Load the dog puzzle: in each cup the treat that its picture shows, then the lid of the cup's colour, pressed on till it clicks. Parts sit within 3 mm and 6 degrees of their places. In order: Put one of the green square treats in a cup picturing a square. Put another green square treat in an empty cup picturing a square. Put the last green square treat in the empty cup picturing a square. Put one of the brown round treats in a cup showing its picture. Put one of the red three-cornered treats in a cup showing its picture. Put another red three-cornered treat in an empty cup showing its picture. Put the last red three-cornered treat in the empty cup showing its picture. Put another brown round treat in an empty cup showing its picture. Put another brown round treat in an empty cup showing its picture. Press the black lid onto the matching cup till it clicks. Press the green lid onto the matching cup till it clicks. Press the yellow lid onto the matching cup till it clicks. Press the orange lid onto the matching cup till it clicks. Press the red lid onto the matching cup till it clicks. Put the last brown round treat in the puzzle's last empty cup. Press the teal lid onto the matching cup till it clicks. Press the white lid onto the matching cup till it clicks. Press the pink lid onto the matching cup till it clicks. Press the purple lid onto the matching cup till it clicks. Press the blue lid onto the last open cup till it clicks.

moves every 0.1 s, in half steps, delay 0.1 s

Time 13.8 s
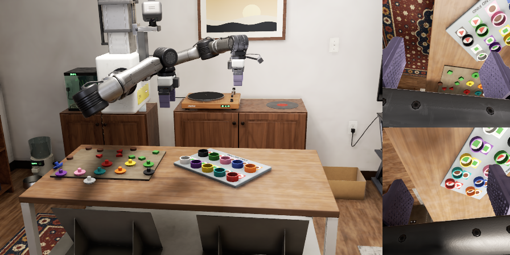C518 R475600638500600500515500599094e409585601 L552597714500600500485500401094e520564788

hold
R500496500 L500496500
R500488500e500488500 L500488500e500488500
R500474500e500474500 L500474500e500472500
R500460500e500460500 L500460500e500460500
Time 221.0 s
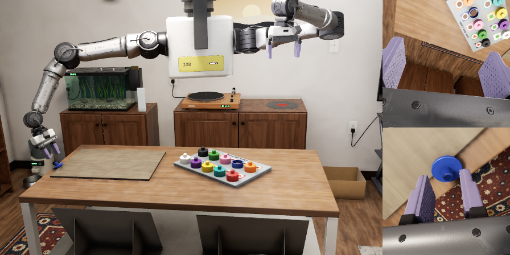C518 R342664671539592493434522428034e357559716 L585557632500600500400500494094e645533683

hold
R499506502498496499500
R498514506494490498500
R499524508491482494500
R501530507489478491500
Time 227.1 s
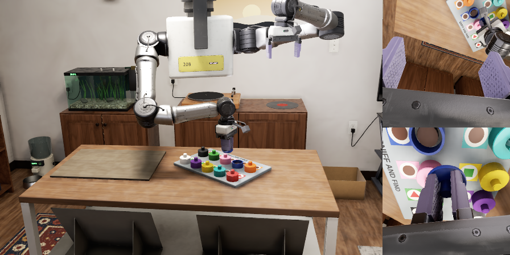C518 R539657654502600500446501416015e456613656 L585557632500600500400500494094e645533683

R543546496
R520538497499500502500
R503524499
hold
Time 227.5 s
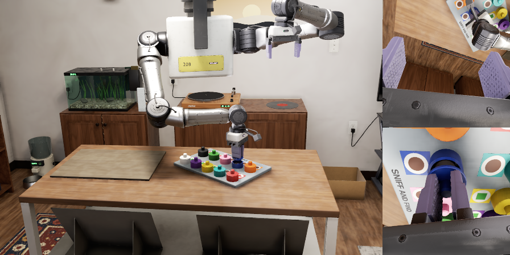C518 R545664653500600500446500416015e464614659 L585557632500600500400500494094e645533683

hold
hold
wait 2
R500506500
R499516502
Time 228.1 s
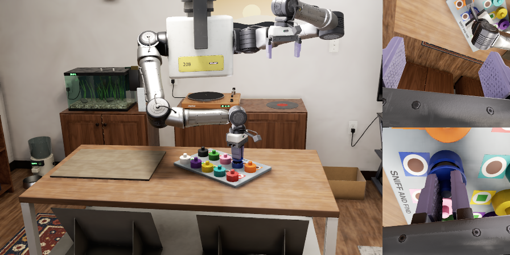C518 R545664653500600500446500416015e463614659 L585557632500600500400500494094e645533683

R499524502
R500524500
R500520500
R500520500
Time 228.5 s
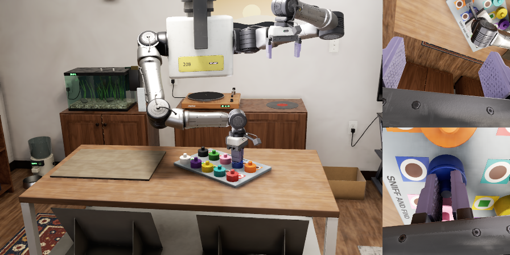C518 R545668653500600500446500416015e464615660 L585557632500600500400500494094e645533683

R498524499
R497526501
hold
hold
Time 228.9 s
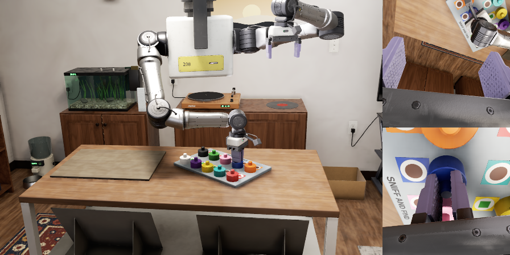C518 R545668653500600500446500416015e464615660 L585557632500600500400500494094e645533683

R498514499
R498506499500500500514
hold
R500504500
hold
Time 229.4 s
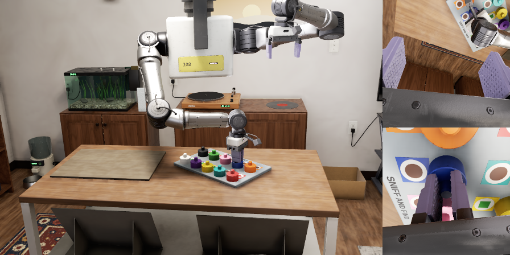C518 R545668653500600500446500416015e464615660 L585557632500600500400500494094e645533683

hold
hold
hold
hold
R502488505
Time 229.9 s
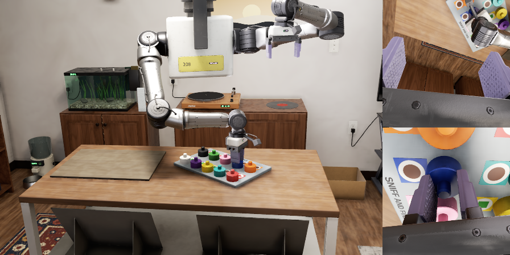C518 R544668653500600500446500416028e463615660 L585557632500600500400500494094e645533683

R500468504501500498540
R497440501500500500540
R490422504500500500540
R480412518500500500540
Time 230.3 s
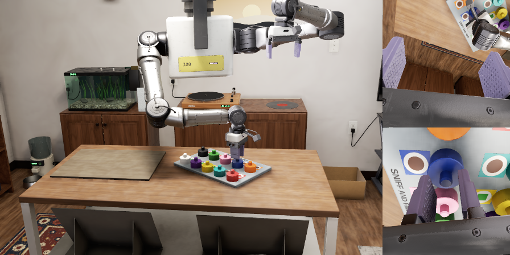C518 R544660653500600500446500416039e462612657 L585557632500600500400500494094e645533683

R466412525500500500540e471472471
R458424530502500501540e466466467
R457440532502500501532e466460467
R463458526e473460470
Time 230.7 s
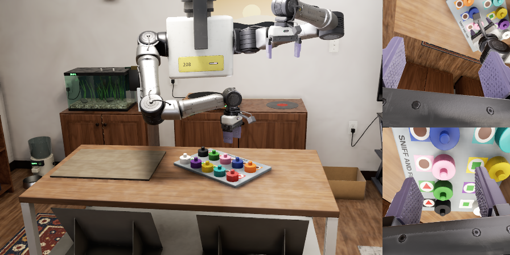C518 R537643659501600500446500416075e455606650 L585557632500600500400500494094e645533683

R475472518e482472480
R487486510
hold
hold
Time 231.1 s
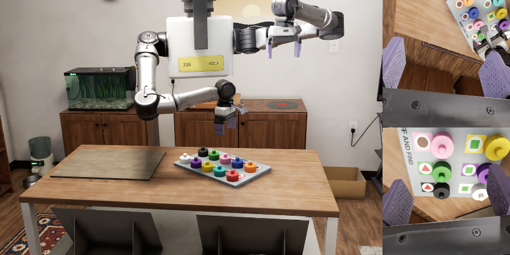C518 R533638662501600500446501416094e453602648 L585557632500600500400500494094e645533683

hold
hold
hold
hold
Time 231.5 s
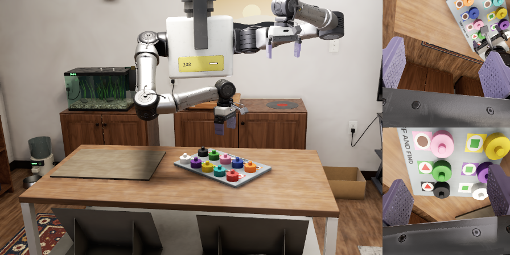C518 R533638662500600500446501416094e453602648 L585557632500600500400500494094e645533683

hold
hold
hold
hold
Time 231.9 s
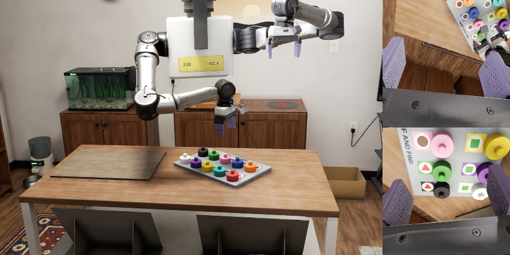C518 R533638662500600500446501416094e453602648 L585557632500600500400500494094e645533683

done
